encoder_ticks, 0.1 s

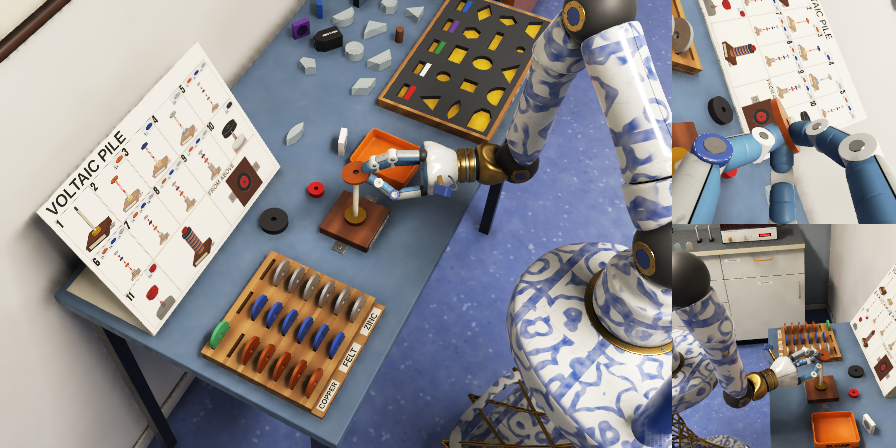R joints 24 51 10 132 -64 -79 50, 527 111 145, 67 74 -7, 64 -52 56, 1, tips 0 -7 146, 9 7 147, -6 2 145. Torso joints 570. Base. Camera -32 725 1171, 42 -40 -82, -69 -72 0
2322,2629,2165,3545,1315,1144,2619,1,0,-7,146,9,7,147,-6,2,145,570,0,0,2048

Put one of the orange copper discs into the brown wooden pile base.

2324,2634,2163,3543,1310,1142,2618,3,0,6,138,-10,-6,134,10,-5,134,570,0,0,2048
